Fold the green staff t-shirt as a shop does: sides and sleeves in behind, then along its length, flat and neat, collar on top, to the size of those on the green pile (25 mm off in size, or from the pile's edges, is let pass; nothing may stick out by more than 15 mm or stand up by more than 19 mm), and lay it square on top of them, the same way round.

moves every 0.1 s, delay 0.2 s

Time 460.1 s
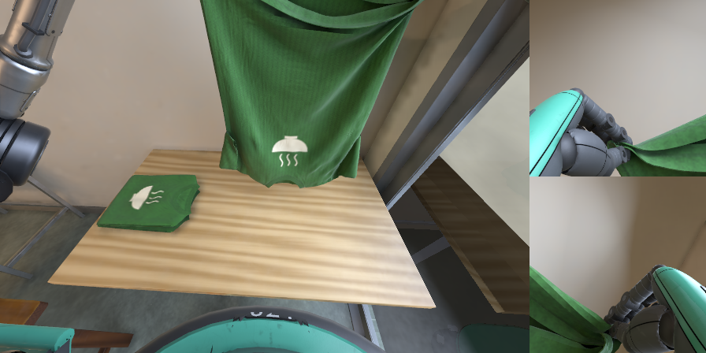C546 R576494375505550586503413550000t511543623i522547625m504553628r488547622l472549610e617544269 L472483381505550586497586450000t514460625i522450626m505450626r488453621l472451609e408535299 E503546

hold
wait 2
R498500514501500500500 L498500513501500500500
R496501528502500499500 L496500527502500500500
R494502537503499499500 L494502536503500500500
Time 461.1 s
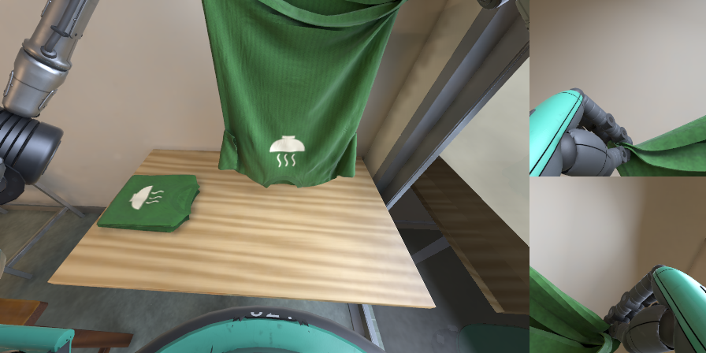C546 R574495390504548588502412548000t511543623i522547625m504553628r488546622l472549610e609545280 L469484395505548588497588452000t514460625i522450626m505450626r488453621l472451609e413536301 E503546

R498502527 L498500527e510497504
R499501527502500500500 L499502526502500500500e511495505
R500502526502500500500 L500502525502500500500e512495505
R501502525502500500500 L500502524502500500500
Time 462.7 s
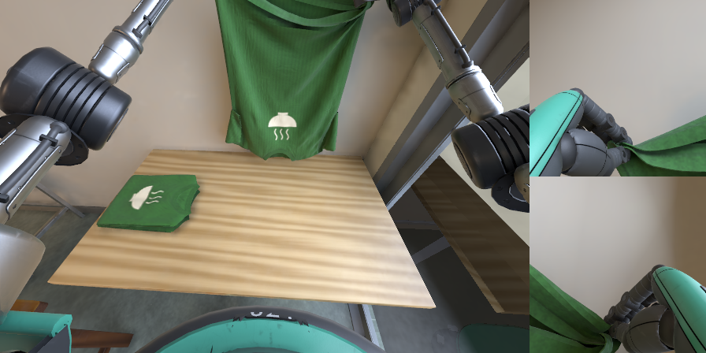C546 R574499431504541591502409541000t511543623i522547625m504553628r488546622l472549610e579534300 L469489436504541591498591459000t514460625i522450626m505450626r488453621l472451609e442524308 E503546

R500505504 L500505504
R500505501 L500505501
R500505498 L499505498
R500506496 L499506496499500500500
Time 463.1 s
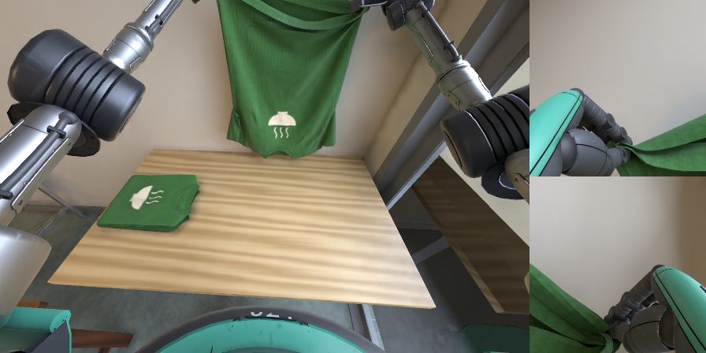C546 R574502434504541591502409541000t511543623i522547625m504553628r488546622l472549610e576533301 L469491439504541591498591459000t514460625i522450626m505450626r488453621l472451609e446522308 E503546

R500508495499500500500 L499507495
R500508494 L500508494499500500500
R500509493498500499500 L499509493499500500500
R500509492 L499510492499500500500
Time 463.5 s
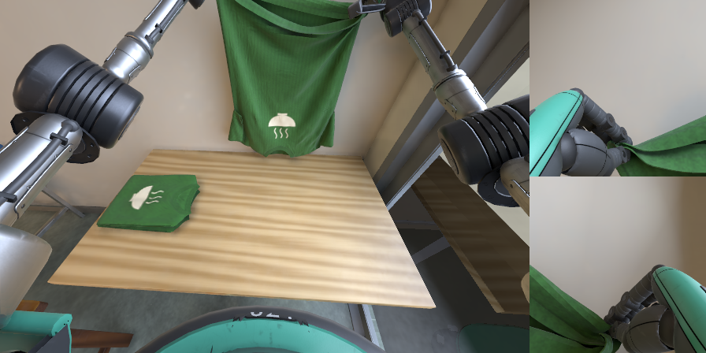C546 R574505433504542591502409541000t511543623i522547625m504553628r488546622l472549610e579537300 L469494438504542591498591458000t514460625i522450626m505450626r488453621l472451609e441527309 E503546

R500510491498500500500 L500510491498500500500
R500512489e515513492 L500511489498500500500e481514498
R499513487498500500500e517513491 L500513487498500500500
R499515484497500500500e517516489 L499515485497500500500
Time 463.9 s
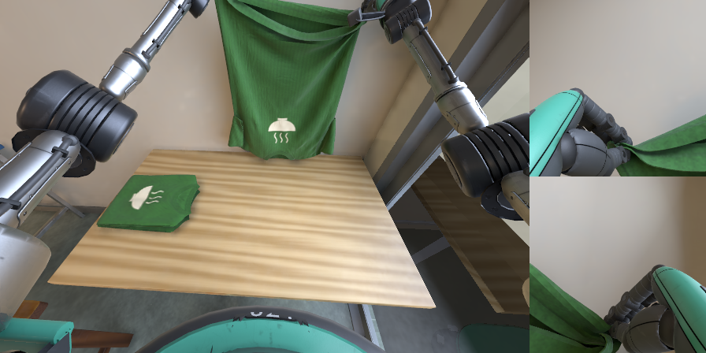C546 R574509430504544590502410544000t511543623i522547625m504553628r488546622l472549610e584542298 L469498435504544590498590456000t514460625i522450626m505450626r488453621l472451609e435533308 E503546

R499516481496499500500 L499516482497500500500
R500518478496500500500 L499518478496500501500
R499520476496500500500 L499520476496500500500
R499520475496500500500 L499521476495500500500
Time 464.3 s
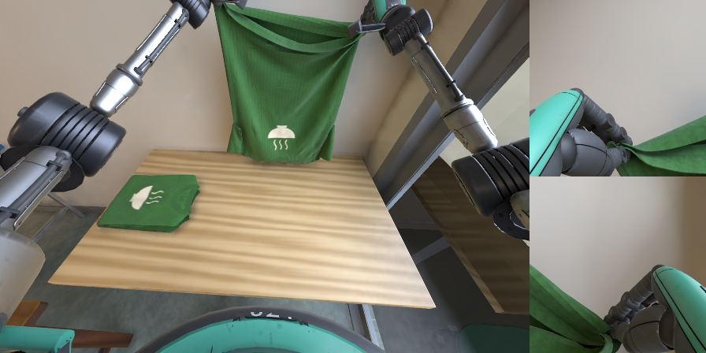C546 R574516423504547588502412547000t511543623i522547625m504553628r488546622l472549610e591550293 L469505428504547588498588453000t514460625i522450626m505450626r488453621l472451609e426541306 E503546

R499521475495500500500 L499521476495501500500
R499522476495500500500 L499522475495501501500
R499523476495500500500 L499523475495500501500
R499524474495500500500 L499524475495500500500e480512488
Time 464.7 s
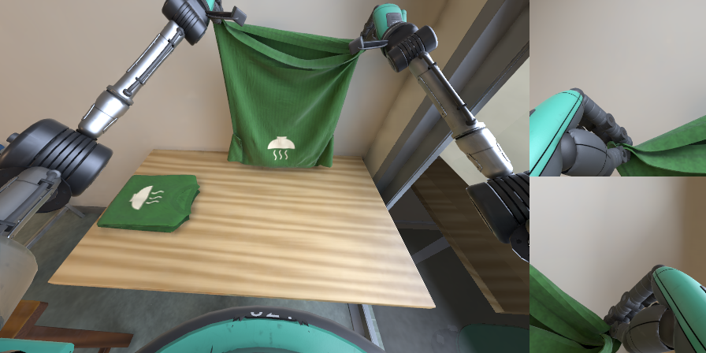C546 R573525413504553585502415553000t511543623i522547625m504553628r488546622l472549610e598557286 L469514418505552585498585448000t514460625i522450626m505450626r488453621l472451609e418548302 E503546

R499525473495500501500 L499524474495500500500
R499526473495499501500 L498526473495500500500
R498526473494499500500 L499526473494500500500
R499527473494500500500 L498527473494500501500
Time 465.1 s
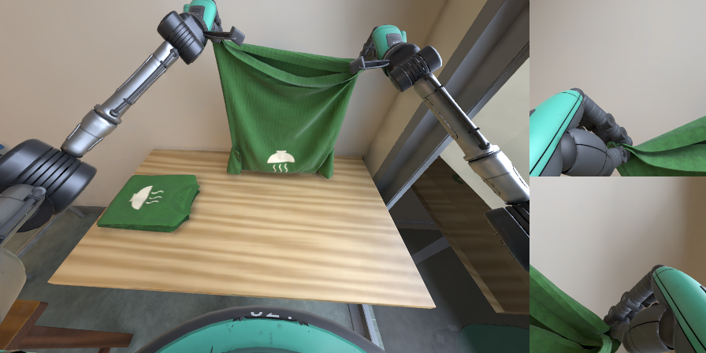C546 R573535402504558581503419558000t511543623i522547625m504553628r488546622l472549610e605562277 L468525407504558581498581442000t514460625i522450626m505449627r488453621l472451609e410553297 E503546

R499527473494500500500e515504478 L499526473494500501500
R499526473495500500500e515502478 L499526474494500500500
R499524474495500500500 L499525475495500500500
R499524475495500500500 L499524476495500500500
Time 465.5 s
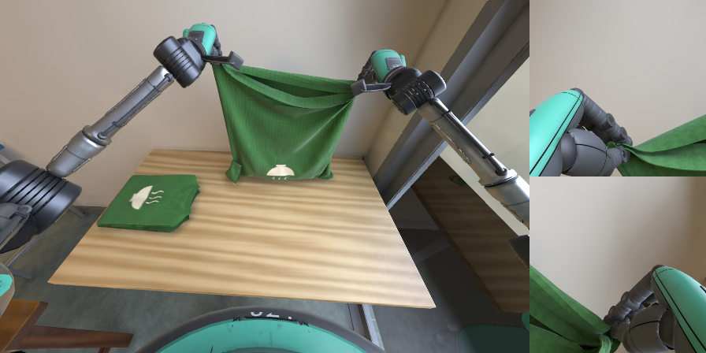C546 R572547391504564577503423564000t511544623i522547625m504553628r488546622l472549610e611565268 L468536396504564577497577436000t514460625i522450626m505449627r488453621l472451609e404558291 E503546

R499523476494500500500 L499523476495500501500e487503487
R499523477494500500500 L499522477494500501500
R499522477495500500500 L498522477494500501500
R499522477495500500500 L499523477494500500500
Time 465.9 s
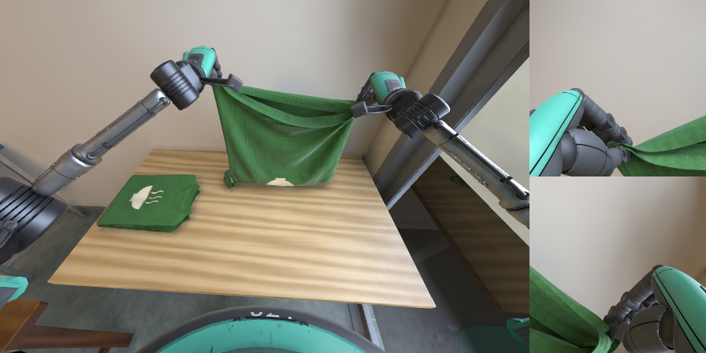C546 R572557381503569572503428569000t511544623i522548625m504553628r488546622l472549610e615565260 L467546386503569572497572431000t514460624i522450626m505449627r488453621l472451609e399560286 E503546

R499522478495500500500 L500522478495500500500
R499522478495500500500 L499522478495500500500
R499521479495500500500 L499522479495500500500
R499520479495500500500 L499521479495500500500
